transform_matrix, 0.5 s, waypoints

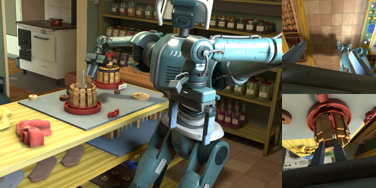R 110 -589 972, 55 32 -78, -51 86 -1, 23. L 409 430 1100, 0 0 -100, 0 -100 0, 110. Base. Camera 1024 998 1446, -60 -75 -29, -79 61 6
right matrix: -0.662 -0.514 0.545 0.110 -0.404 0.858 0.318 -0.589 -0.631 -0.010 -0.776 0.972; gripper: 0.023
left matrix: 1.000 0.001 0.000 0.409 0.001 -1.000 0.000 0.430 0.000 0.000 -1.000 1.100; gripper: 0.110
base: 0.000 0.000 0.000

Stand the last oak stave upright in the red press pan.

right matrix: -0.636 -0.513 0.577 0.113 -0.378 0.859 0.346 -0.579 -0.673 0.002 -0.739 0.960; gripper: 0.000
left matrix: 1.000 0.001 0.000 0.410 0.001 -1.000 0.000 0.430 0.000 0.000 -1.000 1.100
